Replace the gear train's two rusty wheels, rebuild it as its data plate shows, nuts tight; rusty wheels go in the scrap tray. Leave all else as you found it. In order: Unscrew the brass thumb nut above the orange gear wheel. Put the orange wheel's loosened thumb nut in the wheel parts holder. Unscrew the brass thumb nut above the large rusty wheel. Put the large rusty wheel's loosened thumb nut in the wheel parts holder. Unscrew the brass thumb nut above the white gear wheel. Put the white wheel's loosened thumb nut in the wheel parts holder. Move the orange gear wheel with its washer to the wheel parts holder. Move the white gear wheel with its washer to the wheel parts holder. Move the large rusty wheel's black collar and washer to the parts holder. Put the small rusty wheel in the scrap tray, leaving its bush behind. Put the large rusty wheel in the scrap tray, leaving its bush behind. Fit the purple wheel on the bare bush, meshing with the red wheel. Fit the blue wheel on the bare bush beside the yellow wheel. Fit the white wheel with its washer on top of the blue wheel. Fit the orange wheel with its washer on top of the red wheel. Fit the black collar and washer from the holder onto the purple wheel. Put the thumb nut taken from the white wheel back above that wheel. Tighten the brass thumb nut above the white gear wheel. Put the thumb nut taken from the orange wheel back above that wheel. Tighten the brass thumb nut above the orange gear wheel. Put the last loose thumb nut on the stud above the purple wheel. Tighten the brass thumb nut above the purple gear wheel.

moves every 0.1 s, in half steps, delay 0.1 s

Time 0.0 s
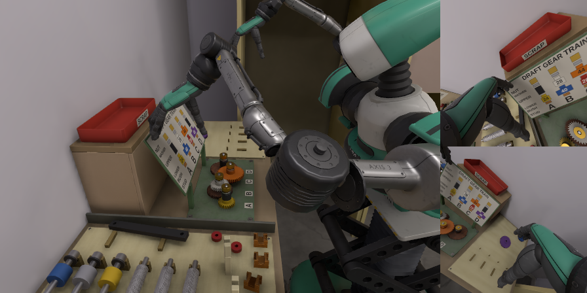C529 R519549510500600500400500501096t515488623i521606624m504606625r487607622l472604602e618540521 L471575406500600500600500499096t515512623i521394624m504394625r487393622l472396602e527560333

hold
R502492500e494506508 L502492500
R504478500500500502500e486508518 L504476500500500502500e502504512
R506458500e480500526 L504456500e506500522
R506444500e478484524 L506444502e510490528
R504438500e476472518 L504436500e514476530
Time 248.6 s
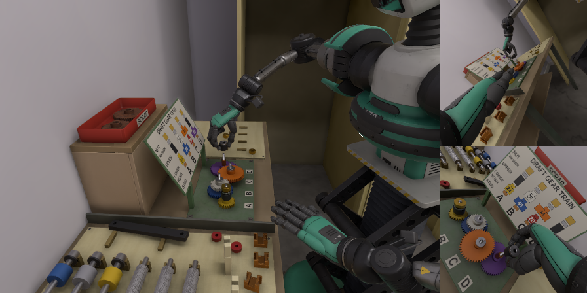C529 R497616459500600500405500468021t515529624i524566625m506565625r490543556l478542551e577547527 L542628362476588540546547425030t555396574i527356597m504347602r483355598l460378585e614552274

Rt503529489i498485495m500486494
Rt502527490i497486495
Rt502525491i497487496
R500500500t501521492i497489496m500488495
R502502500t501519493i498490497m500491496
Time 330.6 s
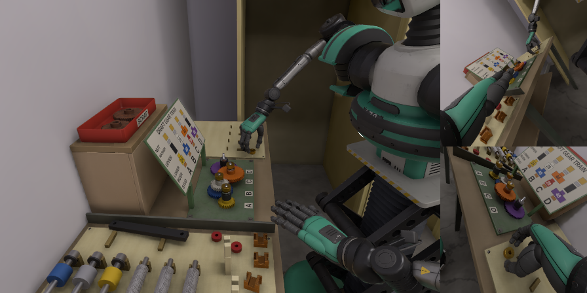C529 R526636492500600500416500445039t514520624i524573625m506574626r490541566l478539560e606532527 L542628362476588540546547425030t555396574i527356597m504347602r483355598l460378585e613552274

hold
hold
Rt501501500i500499500m500498500
Rt501505500i500494500m500494500
Ri500495500
R500500500t500505500i500495500m500494500
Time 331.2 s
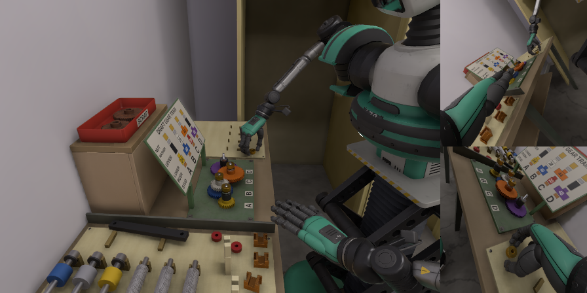C529 R526638492500600500416500445036t515521624i524572625m506572626r490541566l478539560e604534527 L542628362476588540546547425030t555396574i527356597m504347602r483355598l460378585e613552274

Rt500504500i500495500m500494500
Rt500504500
Rt500504500i500497500
Rt500506498i500498499m500496498
Rt501518495i499492498m500491496r500500498l501500498
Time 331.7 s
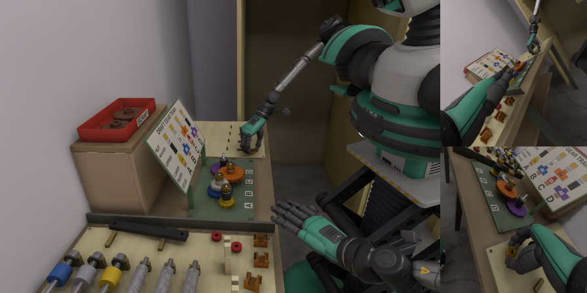C529 R526638492500600500416500445022t516527625i524564625m506565626r490541566l478539560e604534527 L542628362476588540546547425030t555396574i527356597m504347602r483355598l460378585e613552274

Rt502526491i498488496m499486494r500500497
Rl501500497
Rr500500497
Rt501520493i499490497m500488495r500500497l501500498
Rt500517495i499492498m500490497l500500498
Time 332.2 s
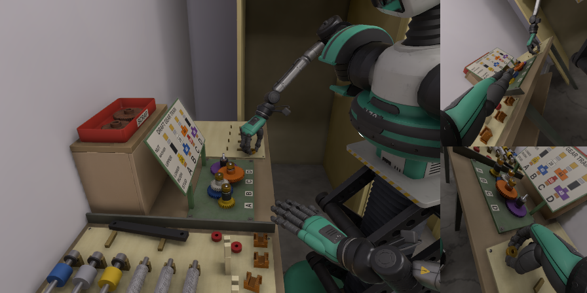C529 R526638492500600500416500445018t516530624i523563625m505564625r490541563l479539557e604534527 L542628362476588540546547425030t555396574i527356597m504347602r483355598l460378585e613552274

Rt500514496i499494498m501491497r500500497l500500498
Rt500511497i499495499m500493498l500500498
R500498500t499507498i500497499m500495498r500501497l500501498
R500494500t499505499i500498500l500501498
R500488500t499503499i500499499m500496498
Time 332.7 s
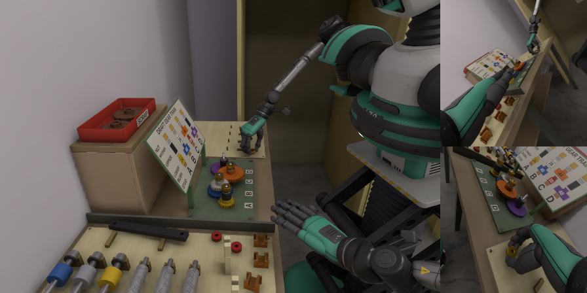C529 R526638492500600500416500445019t516529624i524563625m506564626r490541559l479540554e604534527 L542628362476588540546547425030t555396574i527356597m504347602r483355598l460378585e613552274

R500474500i500499500r500501500l500501500
R500456500500498500500m500497499r500501501l500500501
R496438496t500508499i500498500m500496499r500500502
R488428484500496500500t500512497i499496499m500494498r499500501
R469426464500492500500t500513496i499495498m500493497r499501499l500501499
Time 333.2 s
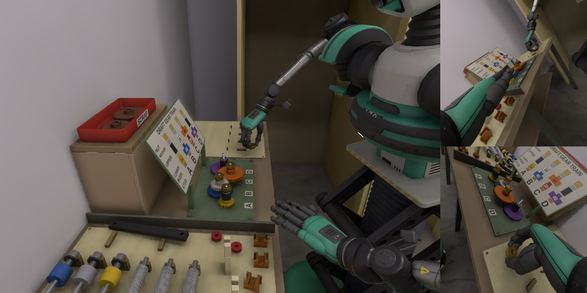C529 R526630492500600500417500444021t515528624i524563625m506564626r490542558l478541553e609531526 L542628362476588540546547425030t555396574i527356597m504347602r483355598l460378585e613552274

R451432445500490500500t500511498i499495499m500493498
R437450429500488500500t500508498i499497499m500494498r500501498l500501498
R429468421500488500500t500509498m500493498
R425480417500488500500t500507498m500494498
R427484417500488500500t500506499i500498500m500495499l501500500
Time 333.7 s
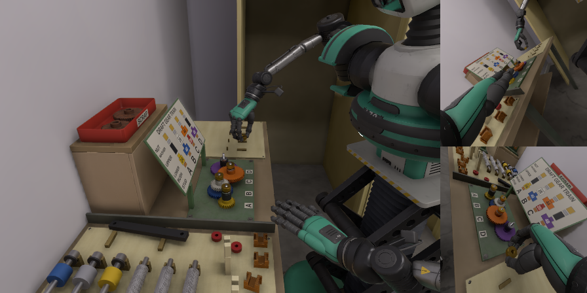C529 R512615476500600500423500437020t515528624i523563625m506564626r490543557l478542551e595534528 L542628362476588540546547425030t555396574i527356597m504347602r483355598l460378585e613552274

R431492421500490500500t500505499i500499500m500496499r500499501l501499501
R439502431500492502500t500504499r500499502l501499502
R457516453r500499503l501499503
R478522476500498502500t500503500i500499500m500497499r500499503l500499503
R494516494i500500499r500499503l500499503
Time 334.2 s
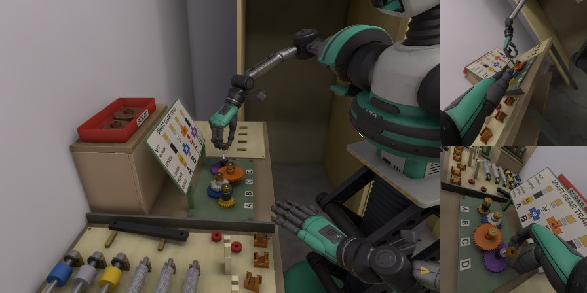C529 R498615460500600500427500431021t515527624i524563625m506564626r490542559l479541553e577543527 L542628362476588540546547425030t555396574i527356597m504347602r483355598l460378585e613552274

Ri500501500r500499503
Rt500503499l501500502
Rr500500502
Ri500499500
R500500498l500500501
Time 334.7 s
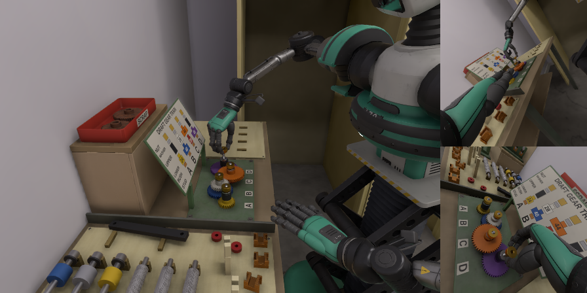C529 R497618459500600500427500431022t515527625i524564625m507564626r490540563l479540557e576545527 L542628362476588540546547425030t555396574i527356597m504347602r483355598l460378585e613552274

R500502498
R500504498r500500501
R500506500
R500508500
R498508500
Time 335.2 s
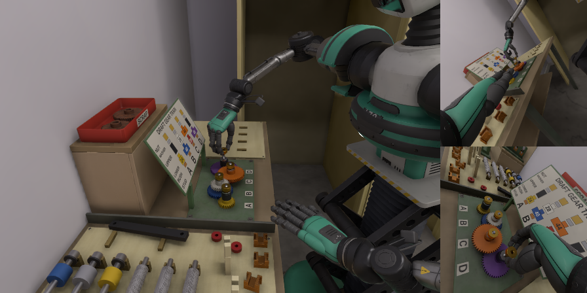C529 R497618459500600500427500431022t515527625i524563625m507564626r490541564l479540558e575545527 L542628362476588540546547425030t555396574i527356597m504347602r483355598l460378585e613552274

R498512500
R500514500
R500516500
R500514500
R500510500
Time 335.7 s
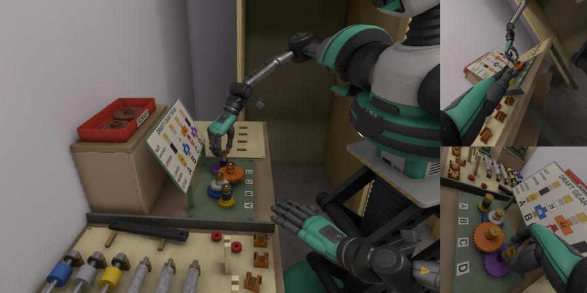C529 R497622459500600500427500431022t515527625i524563625m507564626r490541564l479540558e574546527 L542628362476588540546547425030t555396574i527356597m504347602r483355598l460378585e613552274

hold
Rt501504499
Ri500499500
Rt501505499r500500499
R500502500500508500500t501507499i500498500m500497499l500500499
R500502502500534500500r500500497l500500498
R500502502500560500500t501506499
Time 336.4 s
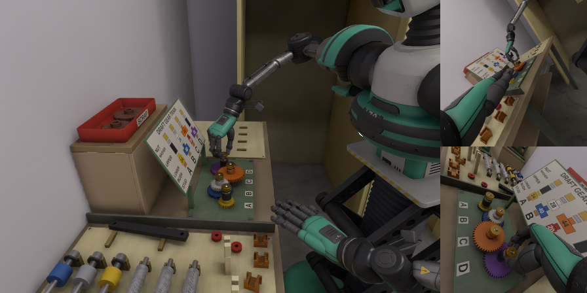C529 R497623459500600500426500432021t515526624i524562625m507563626r490541564l478540558e574546527 L542628362476588540546547425030t555396574i527356597m504347602r483355598l460378585e613552274

R498502502500574500500t501505499i500499499
R496502502500586500500t501504499
R496500502500598500500i499500500r500500501
R496500502500610500500l501500501
R496500504500618502500t500507499i499498500l501500500
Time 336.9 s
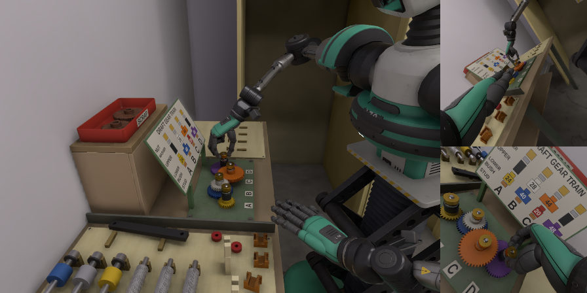C529 R497623459501600500401501489021t516527624i524563625m507563626r490541562l478540556e571548526 L542628362476588540546547425030t555396574i527356597m504347602r483355598l460378585e613552274

R496500504500626502500r500501499e405556449
R498498504502628500500t501507499i500499499l500500499
R498498504502622500500t501506499
R498500504502608498500t502506499
R498500502502596498500t502505499m499499499r500500501l500500501e443528445
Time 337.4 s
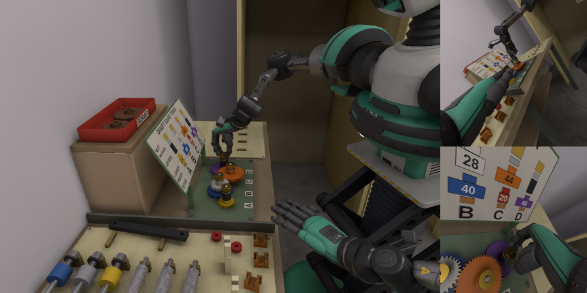C529 R497623459500600499439501579022t514525625i523562625m507562626r490541561l479540556e551561514 L542628362476588540546547425030t555396574i527356597m504347602r483355598l460378585e613552274

R498500502502572498500t501503500m500499500e455500461
R498498502502538500500t500501500m501500500r500500499l501500500
Rt500499500i500501500m501501500r500500499l500500499
Rt501499500i500503500m500502500
Rt501499500m500503500
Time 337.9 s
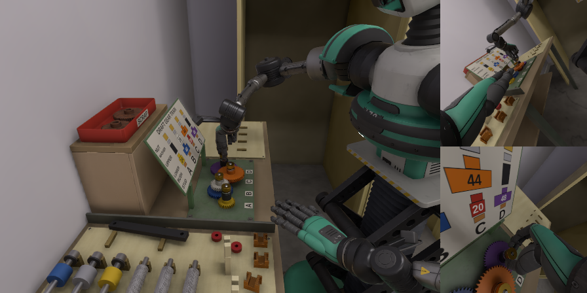C529 R497623460500600500485500599024t513523625i523562625m507563626r490541561l479540556e543564506 L542628362476588540546547425030t555396574i527356597m504347602r483355598l460378585e613552274

Rt501498499i500504500m500503500
Rt501497499i500504500m500504500
Rt501497499
R500500500500492500500t501499500m500504500r500500501l500500501
R502500496500452500500t501502501i500501501r500500502l500500502
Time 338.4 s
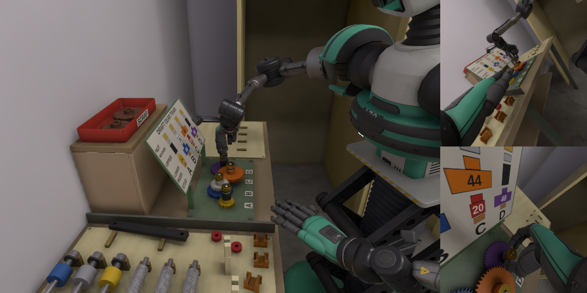C529 R496623460500600500485500599032t514520624i523568625m507568626r490541561l478540555e543564506 L542628362476588540546547425030t555396574i527356597m504347602r483355598l460378585e613552274

R504500494500408500500t500504501i500501501m499502500l501499502
R506498496500380500500t500503500r500500502l501499502
R504498500500372500500i500501500r500500502l501500502
R502498500500370502500
R502500500500372502500t500501500r500500502
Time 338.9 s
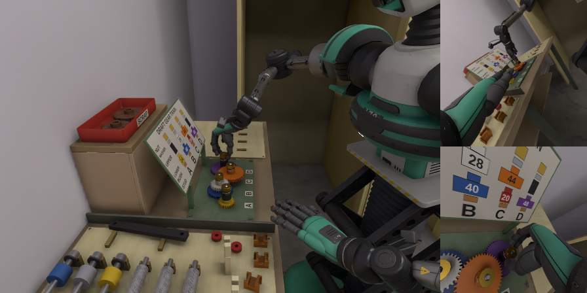C529 R497623459501600500422500563032t515523625i523569626m506570626r490541564l479539558e555557517 L542628362476588540546547425030t555396574i527356597m504347602r483355598l460378585e613552274

R504500500500382500500r500499501l500500501
R504498502500390500500
R502498502498402500500r500499501
R500498502498414500500
R498498500498422500500
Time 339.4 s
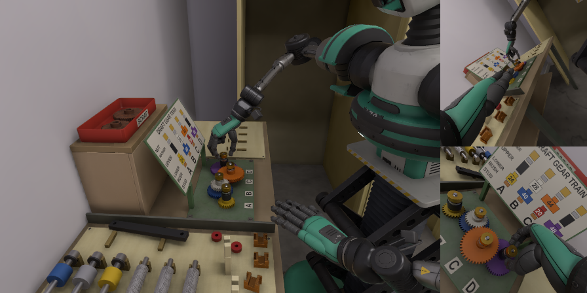C529 R498623459501600501407501463031t515524625i523570625m506570626r490540566l479539560e575546527 L542628362476588540546547425030t555396574i527356597m504347602r483355598l460378585e613552274

R498498500498426500500
R498498502498426500500
R500498500498424500500
R500498500498422500500
R500498498498412500500
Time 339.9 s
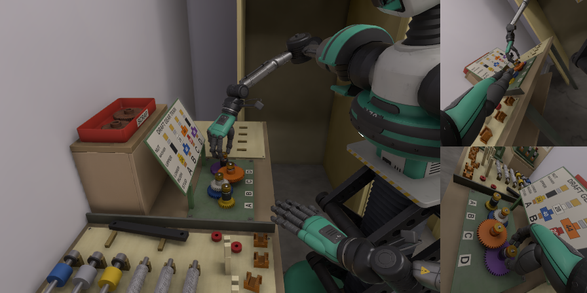C529 R497623460500600501442501419031t515524625i523570625m506570626r490540566l479539560e573547526 L542628362476588540546547425030t555396574i527356597m504347602r483355598l460378585e613552274

R500498500500396500500e438526477
R500498500500380500500
R498496500500374502500
R500500500500372500500
R500500502500370500500e411526435
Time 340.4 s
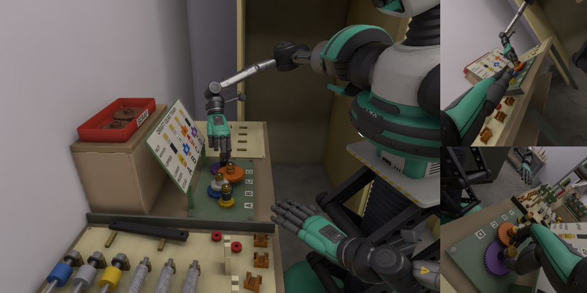C529 R497623459500600500527500404031t515524625i523570625m506570626r490540566l479539560e557553520 L542628362476588540546547425030t555396574i527356597m504347602r483355598l460378585e613552274

R500500502502370500500t500506500i500495500m500494500
R498498502504370500500
R498500500504398500500i500495500e449502449
R498498500504444500500t501512497i500495499m500495498r500500499l500500499
R500500502t502524492i499490497m500490495r500500497l500500497
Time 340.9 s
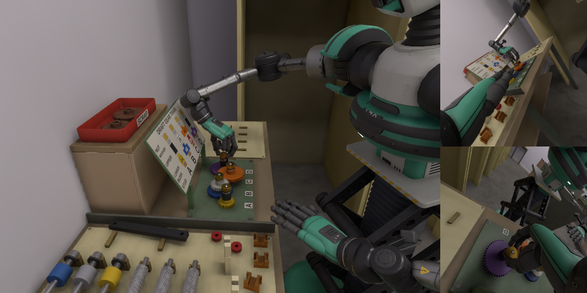C529 R497623459500600499597499476022t515528625i523565626m506565626r490540566l479539560e539558505 L542628362476588540546547425030t555396574i527356597m504347602r483355598l460378585e613552274

Rt501526490i498489496m500488494l501500497
Rt500520493i499492497m500491496r500500497
R502498500500508500500t500517495i499493498m500491497r500500497l501501497
R502500500500548500500t500515495i499494498
R502500500500594500500t500514496i499495499m500492498r500500497
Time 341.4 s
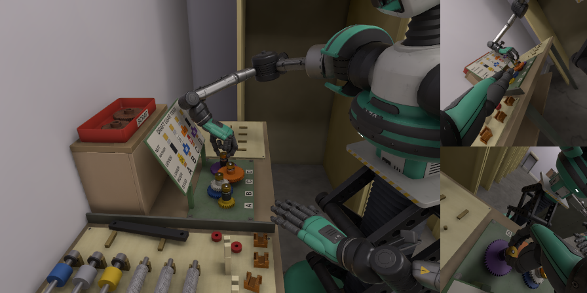C529 R497623459500600500598500482018t516530624i524563625m506565625r491540562l479539556e538557503 L542628362476588540546547425030t555396574i527356597m504347602r483355598l460378585e613552274

R504500500500622500500t499512497i499496499m499493498r499500497l500500498
R502500500498628500500t500510497i500497499m499494498l500500498
R502500498498628500500t500509497i500498499m500495498r500501497l500500498
R500500498498628500500t501507498i500499500m500496498r500501498l500501498
R500502498500626500500t501508498i499498500m500495498l500501499
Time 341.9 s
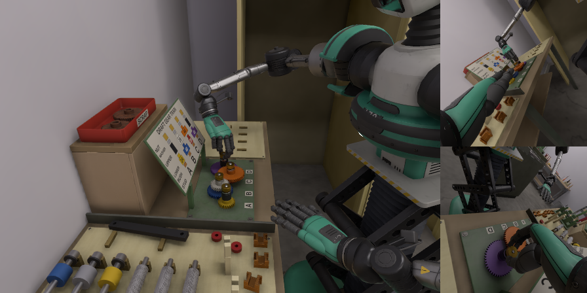C529 R497623460501600501543500410019t515530624i524563625m506565626r490540558l479540553e554555517 L542628362476588540546547425030t555396574i527356597m504347602r483355598l460378585e613552274

R500502500500622502500t501512497i499496499m500493497r499502500
R500502498498608502500t501516496i499493498m500490497r500502500
R498502500498590502500r500502499
R498502500500580500500t501515496i499494498l500501499
R498502502500576500500t501513496i499495499m499492497
